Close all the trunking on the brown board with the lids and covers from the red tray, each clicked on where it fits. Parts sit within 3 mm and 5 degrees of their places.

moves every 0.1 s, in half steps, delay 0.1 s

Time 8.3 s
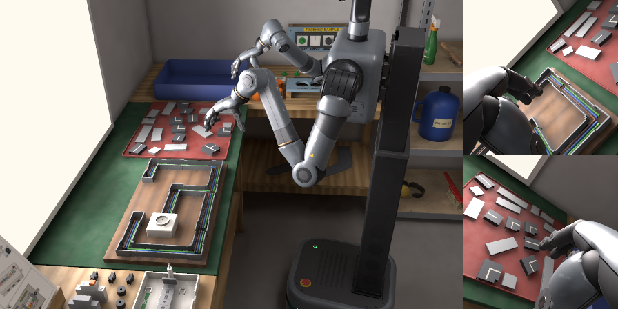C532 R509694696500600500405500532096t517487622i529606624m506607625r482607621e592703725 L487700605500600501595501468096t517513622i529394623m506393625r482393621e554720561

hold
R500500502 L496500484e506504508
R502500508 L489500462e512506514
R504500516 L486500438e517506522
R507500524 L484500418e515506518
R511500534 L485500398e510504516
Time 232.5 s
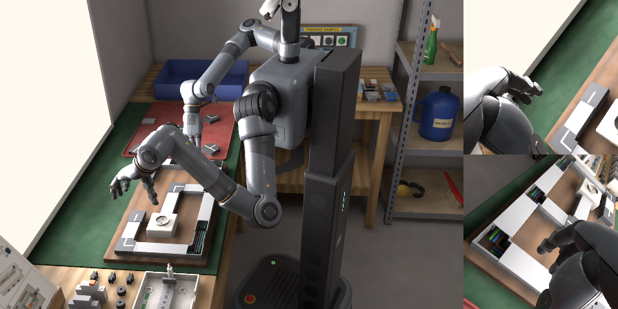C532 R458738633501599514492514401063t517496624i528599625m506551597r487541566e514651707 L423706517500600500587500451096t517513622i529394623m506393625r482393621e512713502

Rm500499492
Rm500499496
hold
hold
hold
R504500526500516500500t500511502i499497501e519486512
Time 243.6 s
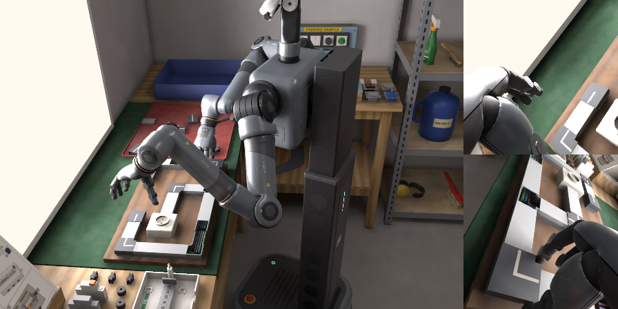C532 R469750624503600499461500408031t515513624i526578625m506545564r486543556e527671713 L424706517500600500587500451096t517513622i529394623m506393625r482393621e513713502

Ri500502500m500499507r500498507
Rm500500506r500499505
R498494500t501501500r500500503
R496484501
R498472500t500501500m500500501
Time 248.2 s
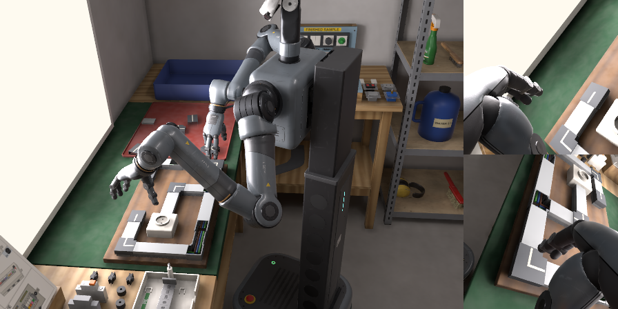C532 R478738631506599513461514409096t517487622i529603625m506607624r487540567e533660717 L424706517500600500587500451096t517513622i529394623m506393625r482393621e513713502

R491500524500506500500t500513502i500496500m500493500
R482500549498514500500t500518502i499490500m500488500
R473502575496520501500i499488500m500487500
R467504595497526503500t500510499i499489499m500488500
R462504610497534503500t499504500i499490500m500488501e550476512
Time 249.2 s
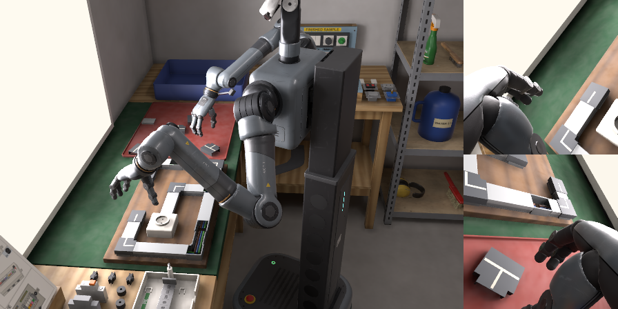C532 R463740673506600504424507435058t516510624i527584625m506585625r487540567e552653721 L423706517500600500587500451096t517513622i529394623m506393625r482393621e512713502

R457504624497544505500t500497500i500501500r500500501
R457502624499544506500i500503500r500500501
R456504620499542506500
R458508618499538506500e484510499
R463518602499532504500e475510499
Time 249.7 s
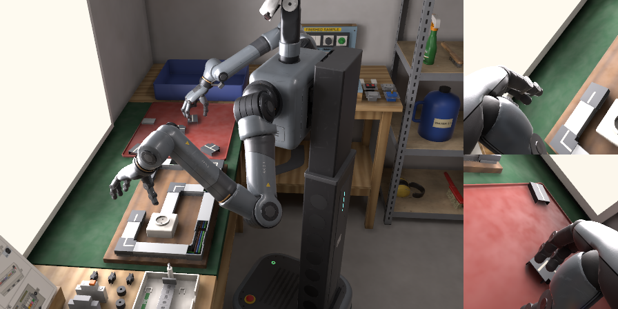C532 R452741706502600500404502471055t517511624i527583625m506583625r487540567e554654721 L424706517500600500587500451096t517513622i529394623m506393625r482393621e512713502

R469526582501524504500e475520497 Le500500500
R479534554502514502500
R487536534502508502500
R495526513
R499508504
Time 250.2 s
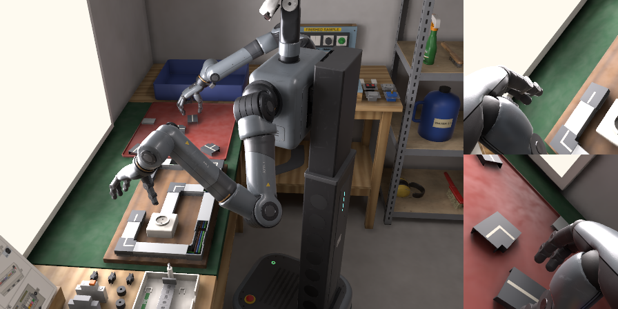C532 R445748726500600499400500490056t517510624i527583625m506583625r487540567e548660720 L423706517500600500587500451096t517513622i529394623m506393625r482393621e513713502

hold
hold
hold
hold
R502520498
R503538497
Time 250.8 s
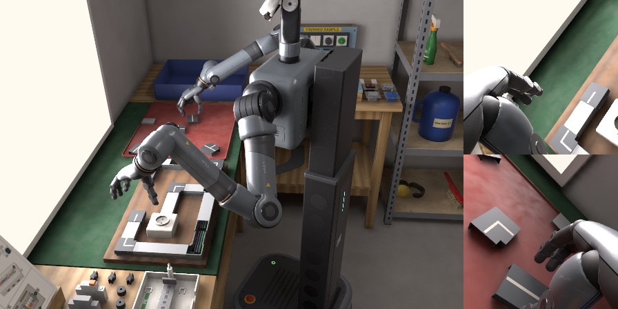C532 R445749727499600500400499491056t517510624i527583625m506583625r487540567e548660720 L424706517500600500587500451096t517513622i529394623m506393625r482393621e513713502

R503538497
R502526500
R500512500
R500504500
hold
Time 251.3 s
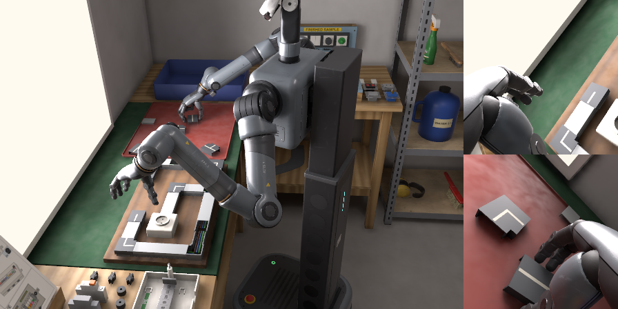C532 R445757726499600500400499491056t517510624i527583625m506583625r487540567e546664720 L423706517500600500587500451096t517513622i529394623m506393625r482393621e513713502

hold
Rt500503500i500497500m500497500
Rt500506500i500495500m500495500
Rm500495500
Rt500504500i500495500m500495500
Rt500504500i500495500m500495500
Rt500499500i500495500m500495500
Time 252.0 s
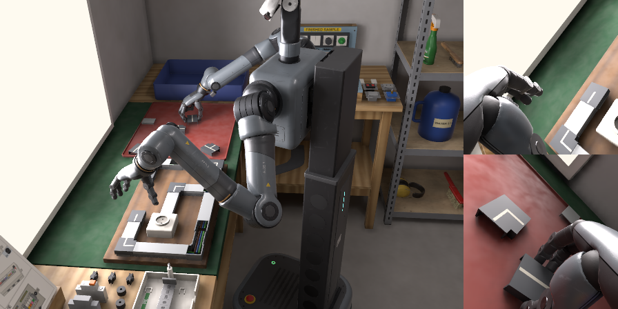C532 R445757726499600500400499491046t517515624i526578625m506578625r487540567e546664720 L424706517500600500587500451096t517513622i529394623m506393625r482393621e513713502

Rt500505499i500498500m500498499
Rt501519497i499493499m500493498r500500498
Rt503532492i499488497m500488496r500500497
Rt503534490i499485496m500485495
R500496500t504534490i499482496m500482495r500500497
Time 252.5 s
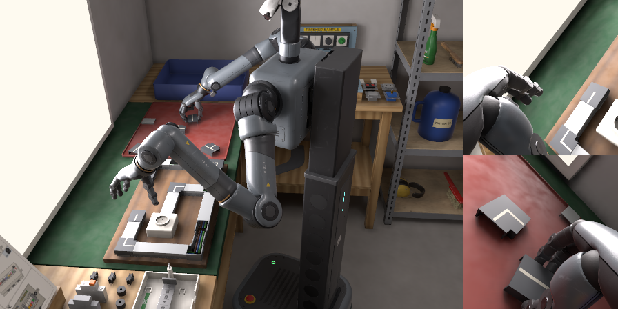C532 R445757726499600500400499491042t516517623i526576625m506576624r487540565e546664720 L424706517500600500587500451096t517513622i529394623m506393625r482393621e513713502

R500476500r500500497
R499452494500496500500
R498438472500486500500r500500497
R496436446500474500500
R496452413500464498500e496472501
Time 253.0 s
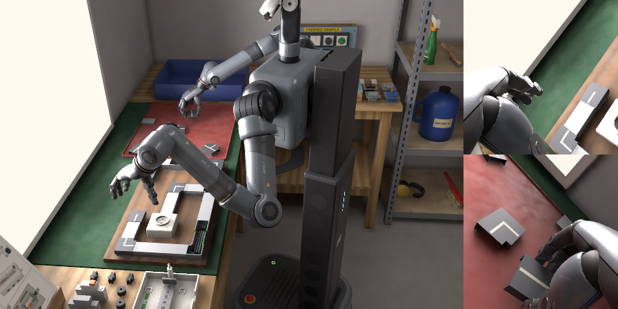C532 R445748724499600500401499486041t516518624i526575624m506575625r487540561e548660720 L424706517500600500587500451096t517513622i529394623m506393625r482393621e513713502

R492468389500456498500r500501497
R490486377500452500500
R491496375500450500500
R492500377498448500500
R492500377498448500500r500501499e448512487
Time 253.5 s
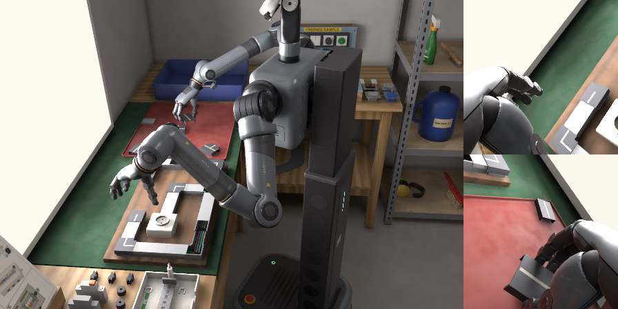C532 R443741695499600500414500448041t516518624i526575624m506575625r487541557e544658720 L423706517500600500587500451096t517513622i529394623m506393625r482393621e513713502

R492500377500448498500
R492500377500448498500
R490500377500448500500
R492500377500450500500
R492500379500452500500e427518456
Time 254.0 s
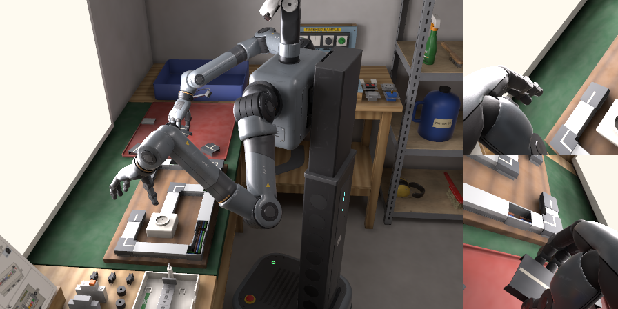C532 R440741662500600500450499414041t516518624i526575624m506575625r486542556e528663714 L423706517500600500587500451096t517513622i529394623m506393625r482393621e512713502

R493502383500456500500e430518452
R492506397498466500500e438516452
R494512415498474500500
R497516439500484500500
R499518457500492500500
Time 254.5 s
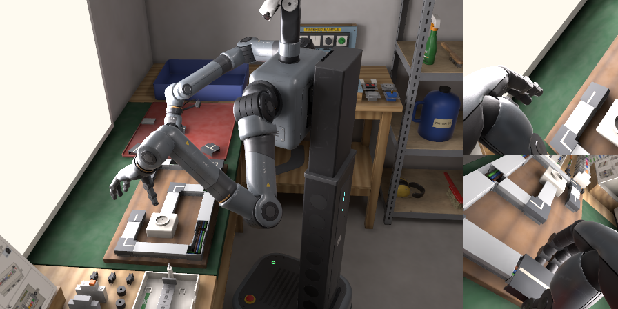C532 R438742632500600499484499401041t516518624i526575624m506575625r486542556e510668702 L423706517500600500587500451096t517513622i529394623m506393625r482393621e513713502

R499512478
hold
hold
hold
R500506510486500501500
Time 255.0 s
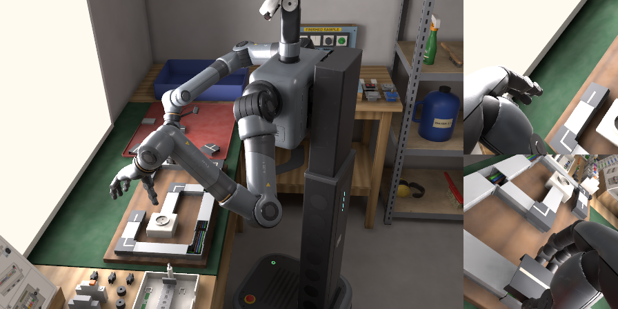C532 R437745626500600499488499401041t516518624i526575624m506575625r486542556e507670699 L423706517500600500587500451096t517513622i529394623m506393625r482393621e513713502

R500512518474498502500
R501516516480498502500
R501514506
R499508494
R498502490
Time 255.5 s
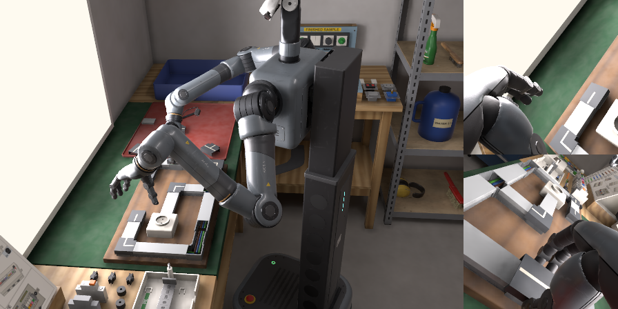C532 R437748629499599486489486402041t516518624i526575624m506575625r486542556e511677700 L424706518500600500587500451096t517513622i529394623m506393625r482393621e513713502

R499502494504500499500
R502504498506500499500
R502506498510500498500
R499506496514500499500
R500506498514500499500
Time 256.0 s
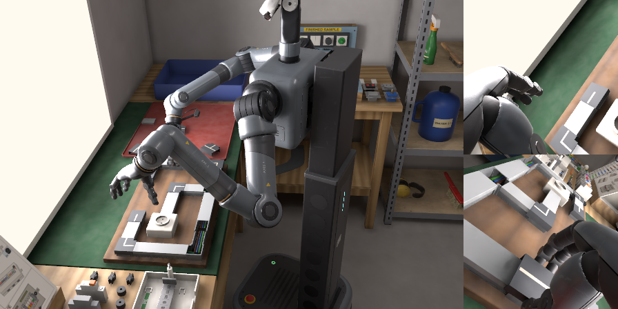C532 R437749627500599489489489401041t517518624i526575624m506575625r486542556e509676699 L423706517500600500587500451096t517513622i529394623m506393625r482393621e513713502

R500506498512500499500e486484493
hold
hold
R500500502
hold
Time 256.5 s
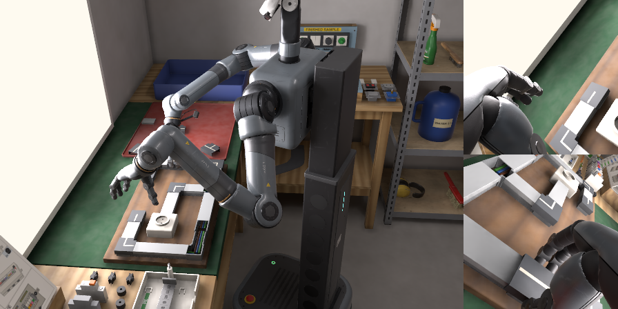C532 R437750627500600499489499401041t517518624i526575625m506575625r486542556e507673697 L424706517500600500587500451096t517513622i529394623m506393625r482393621e513713502

R500504500
R500518500
R500530502
R500534502
R500536502
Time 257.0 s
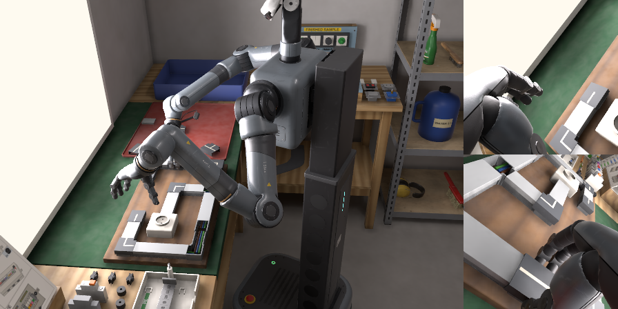C532 R437751627499600499489498401041t517517623i526575624m506575624r486542556e507674697 L424705517500600500587500451096t517513622i529394623m506393625r482393621e513712502

hold
hold
R501522504
R501512504
R501502504
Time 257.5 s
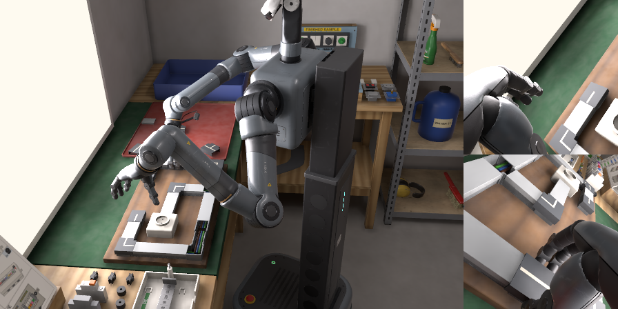C532 R437752627499600499489499401041t517517623i526574624m506574624r486542556e507675697 L424706517500600500587500451096t517513622i529394623m506393625r482393621e513713502

R501494504
R501492504
hold
R500494502
hold
Rt502526494i499486497m500487496
R500496502t501509499i500495499m500495499
R500498502t500499500i500501500m500501500
Rt500499500i500501500m500501500
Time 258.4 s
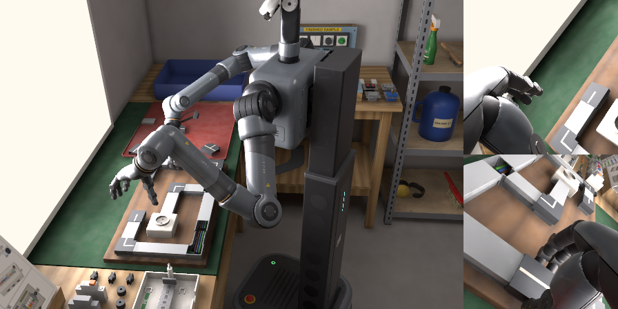C532 R437751627500600499489499401042t517517624i526575625m506575624r486542556e507674697 L423706517500600500587500451096t517513622i529394623m506393625r482393621e513713502

Rt500499500i500502500m500502500
R500496502t500498500i500502500m500502500e496490501
R500492500t500494500i500505500m500505500r500499502
R500474500t500491500i501510500m500510500r500499505
R505458505500502500500t500494500i501508500m500508500r500500506
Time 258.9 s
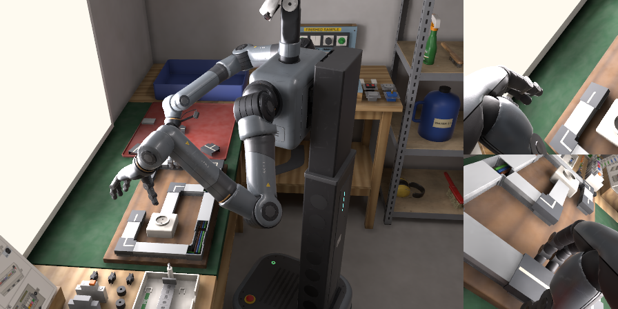C532 R437750627500600499489499401049t517514624i527580625m506580625r487542557e507673697 L423706517500600500587500451096t517513622i529394623m506393625r482393621e512713502

R520458528500510500500i500503500m500503500r500499506
R539466555500518500500i500499500r500499505
R556480578500526500500r500499504e578466567
R565492592500532500500e594462568
R568502596498534500500e605468559
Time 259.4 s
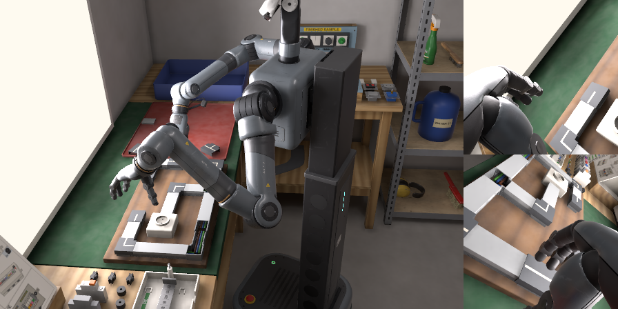C532 R445741638500600499476499403062t516508624i527586625m506586625r487540565e518665709 L423706517500600500587500451096t517513622i529394623m506393625r482393621e512713502

R565508590498532500500
R555518576500526500500
R544526560502520500500t500501500
R530532543502512498500
R518534527
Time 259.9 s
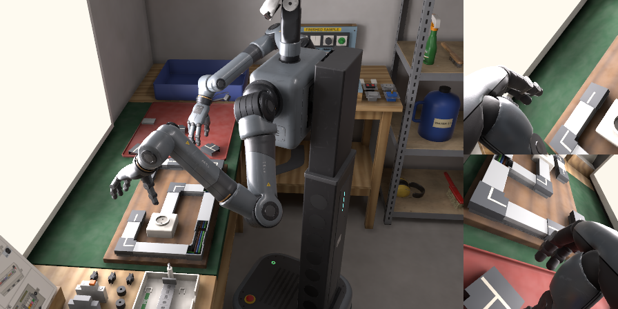C532 R461744660499600499451499413061t516508624i527586625m506586625r487541566e543660720 L424706517500600500587500451096t517513622i529394623m506393625r482393621e513713502

R507524513500502500500
hold
hold
hold
hold
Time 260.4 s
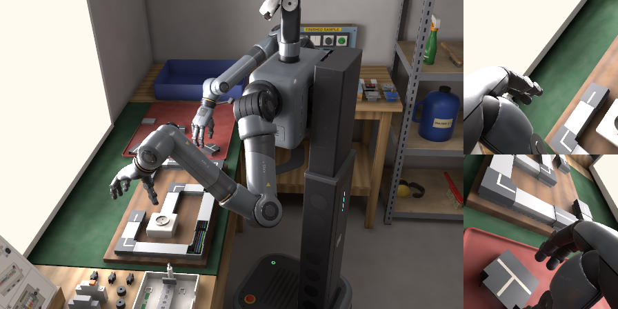C532 R463749663499600499449499414061t516508624i527586625m506586625r487541566e546661720 L424706517500600500587500451096t517513622i529394623m506393625r482393621e513713502

hold
Re512524499
Re524550497
Re529562494
Re528564490
Re528566486
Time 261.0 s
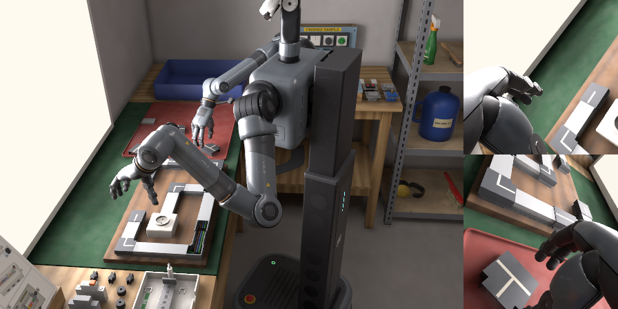C532 R463749663499600499449499414061t516508624i527586625m506586625r487541566e550670719 L424706517500600500587500451096t517513622i529394623m506393625r482393621e513713502

Re526570480
Re525572474
Re524574468
Re521576463
R502502502e517578455
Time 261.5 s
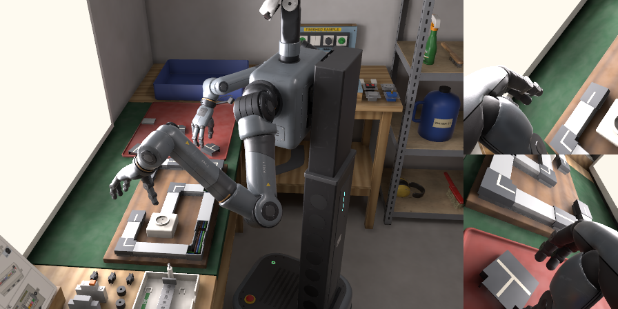C532 R463749663499600499449499414061t516508624i527586625m506586625r487541566e557689713 L423706517500600500587500451096t517513622i529394623m506393625r482393621e513713502

Re515578448
Re509574439
Re504572432
Re499564431
Re497538456
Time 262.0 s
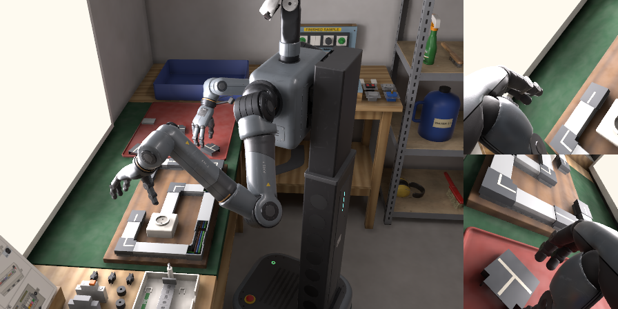C532 R463749663499600499449498414061t516508624i527586625m506586625r487541566e560709698 L424706517500600500587500451096t517513622i529394623m506393625r482393621e513713502

R500500500
hold
hold
hold
R498506498500500498500
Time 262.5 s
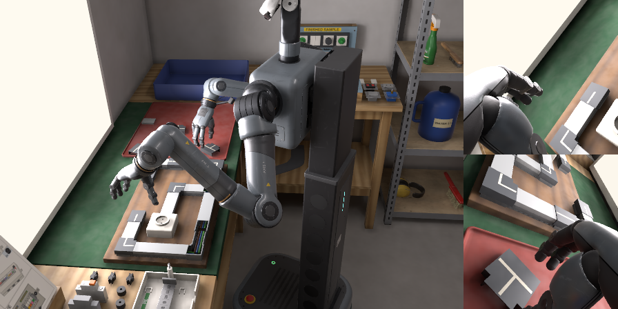C532 R463749663499600499449499414061t516508624i527586625m506586625r487541566e560714692 L424706517500600500587500451096t517513622i529394623m506393625r482393621e513713502

R497516497
R497522497
R500524498
R500524500
R500522500
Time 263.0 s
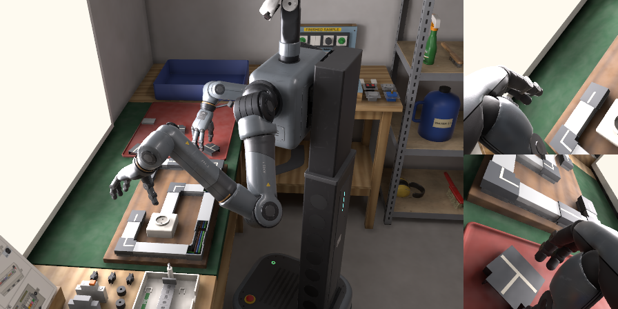C532 R463753663500600499449499414061t516508624i527586625m506586625r487541566e560715692 L423706517500600500587500451096t517513622i529394623m506393625r482393621e513713502

R500514500
hold
hold
hold
Rt500505500i500495500m500495500
hold
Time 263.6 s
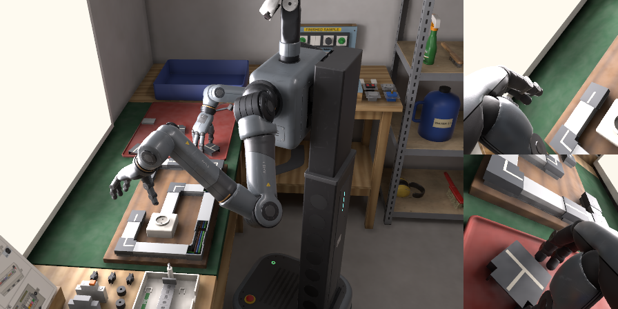C532 R463756663500600499449499414061t516508624i527585625m506586625r487541566e560715691 L424706517500600500587500451096t517513622i529394623m506393625r482393621e513713502

Ri500495500m500495500
Rt500504500i500495500m500495500
Rt500504500i500495500m500495500
Ri500495500m500495500
Rt500499500i500501500m500495500
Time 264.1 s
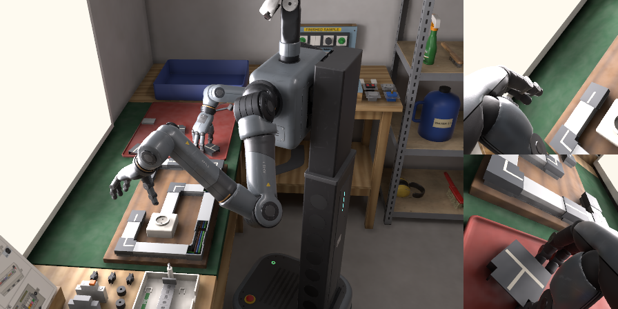C532 R463756663500600499449499414047t516514624i526578625m506577625r487541566e560715691 L424706517500600500587500451096t517513622i529394623m506393625r482393621e513713502

Ri500501500m500495500
Rm500495500
Rt501507499i500496499m500498499
Rt502521497i499490499m500493498r500500498
Rt503533492i499485497m500487495r500500497
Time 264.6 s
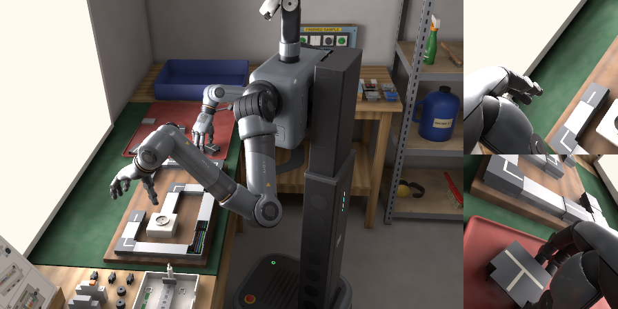C532 R463756663500600499449499414045t517513623i526578624m506573625r487541566e560715691 L424706517500600500587500451096t517513622i529394623m506393625r482393621e513713502

R500490500t503534491i499483497m500484494
R500470500t503534491i499481497m500482494r500500497
R502450500500490500500i499481496r500500497
R503438497500474500500
R509436492500462500500t504535490r500500497
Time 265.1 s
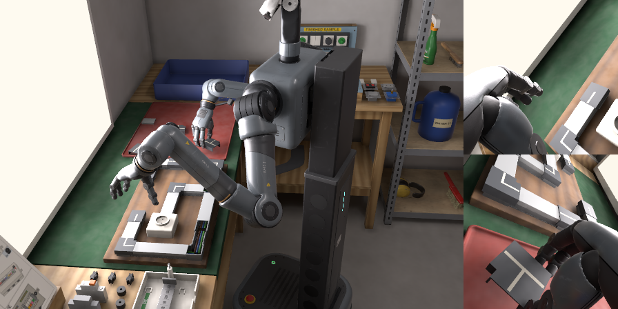C532 R463749663500600499454499411042t516516623i526576625m506572625r487541561e559714693 L424706517500600500587500451096t517513622i529394623m506393625r482393621e513713502

R515440484500456500500
R524458480500466500500
R529480475500482500500i499483496r500501498
R524496478e511508494
R512500491
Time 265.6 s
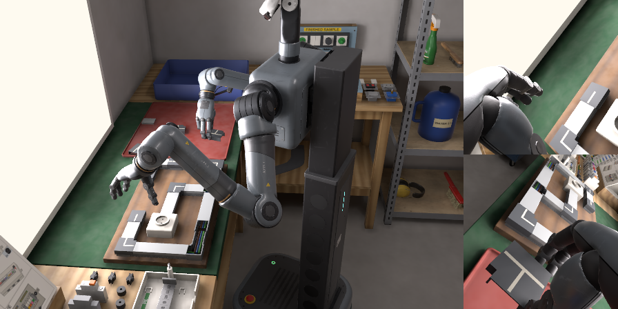C532 R469738658499600499480499402042t515516623i526576625m506572625r487541558e554710697 L423706517500600500587500451096t517513622i529394623m506393625r482393621e513713502

Rr500501499
R498500500
hold
hold
B500500501
B500500506
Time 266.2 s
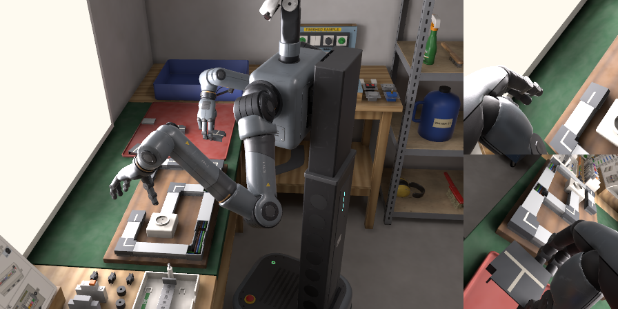C532 R469738657500600499480499402042t515516623i526576625m506573625r486542557e555711697 L423706517500600500587500451096t517513622i529394623m506393625r482393621e513713502

B500500515
B500500527
R500500498500498500500 L502500498 B500500538
L501500496 B500500547
B500500555
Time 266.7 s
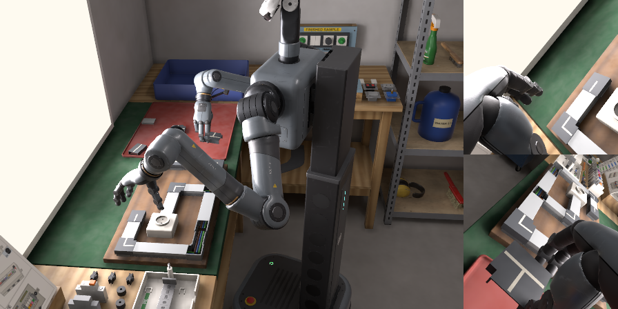C532 R465738652500600499487499401042t515516623i526576625m506573625r486542557e547711697 L429706509500600500590500457096t517513622i529394623m506393625r482393621e519713500

R500500498 B500500562
L502500500 B500500568
B500500574
B500500578
R500498498t506535491 B500500580
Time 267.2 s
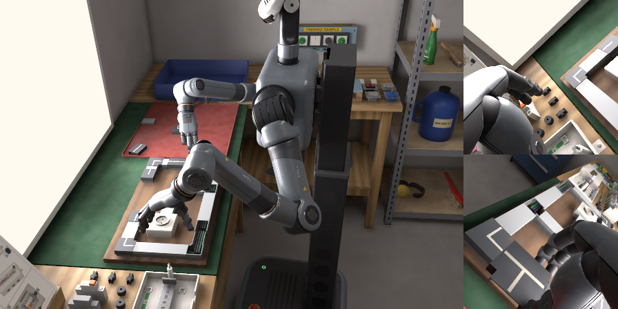C532 R453738629500600499512499401042t515516623i526576625m506573625r486542557e522711693 L452706482500600500598500480096t517513622i529394623m506393625r482393621e541713495

B500500580
B500500579
B500500577
B500500574
R499500502 B500500568
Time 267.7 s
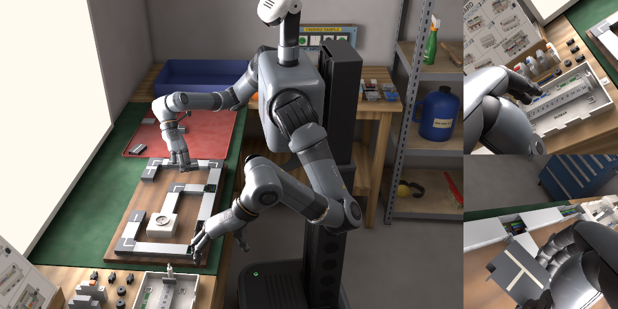C532 R445738599500600499540499408042t517516624i526576625m506572625r486542557e493711680 L488706458500600501600500509096t517513622i529394623m506393625r482393621e569713497

B500500561
B500500553
B500500544
Rt503535490 B500500534
R500500503 L497500500 B500500524
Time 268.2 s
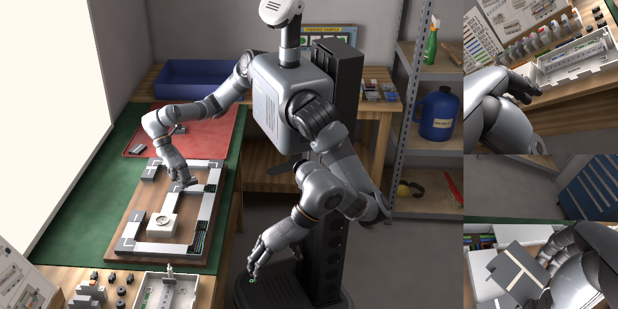C532 R446738575500600499560499420042t517516624i526576625m506572625r486542557e474711665 L519706447500600501595500531096t517513622i529394623m506393625r482393621e589713503

B500500514
L497498500
R499500502
L499500502
hold
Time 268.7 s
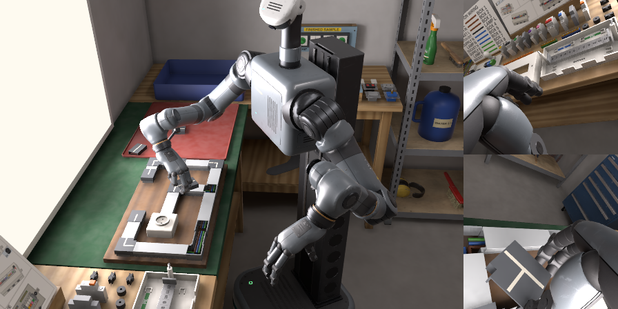C532 R447738571500600499563499423042t516516624i526576625m506572625r486542557e471710662 L525706446500600500593500536096t517513622i529394623m506393625r482393621e593713505

hold
R521502506500478500500
R541506509500454500500
R550506511500440500500
R550506511502434501500
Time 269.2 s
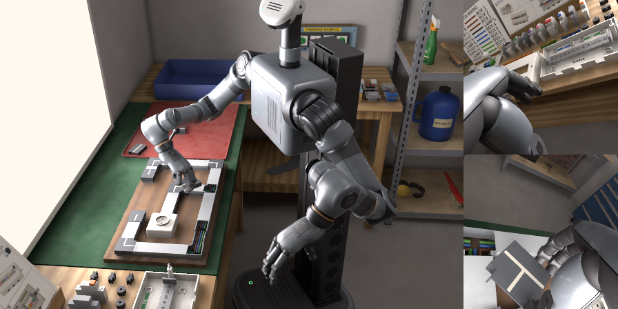C532 R451738572500600499575499434042t516516624i526576624m506572625r486542557e470710661 L525706446500600500593500536096t517513622i529394623m506393625r482393621e593713505

R550506511502432501500e460470489
R550508511501432498500e444448494
R551512512501434498500e442444490
R551516512501438498500e455456483
R544520512500458500500e471470488
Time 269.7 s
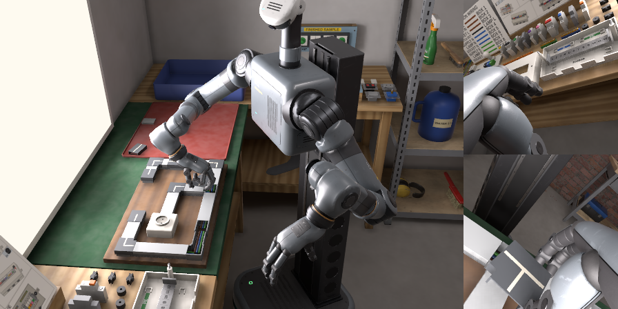C532 R465741575500600500600500491042t516516624i526576624m506572625r486542557e458700658 L525706446500600500593500536096t517513622i529394623m506393625r482393621e593713505

R534520509500480500500e490488497
R519514505
hold
hold
hold
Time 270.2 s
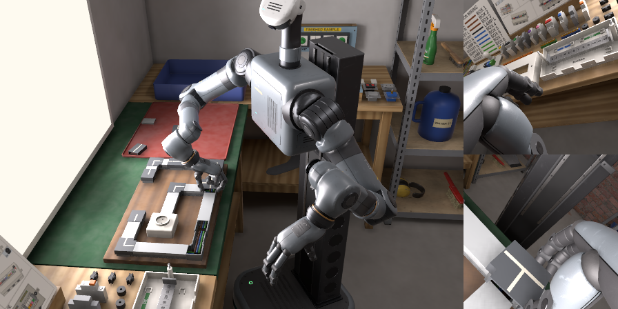C532 R472745577500600500599500512042t516516624i526576624m506572625r486542557e455697657 L525706446500600500593500536096t517513622i529394623m506393625r482393621e593713505

R502502497504506511500
R504506495510512520500
R502510497508510516500
R501512498
R497508500
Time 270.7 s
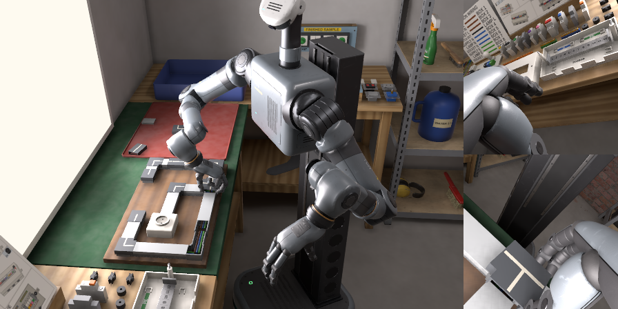C532 R472746576491599505599509506042t516516624i526576624m506572625r486542557e455697656 L525706446500600500593500536096t517513622i529394623m506393625r482393621e593713505

R492502501
R492502501506500492500
R491504498512500484500
R493504502510500487500
R497502508
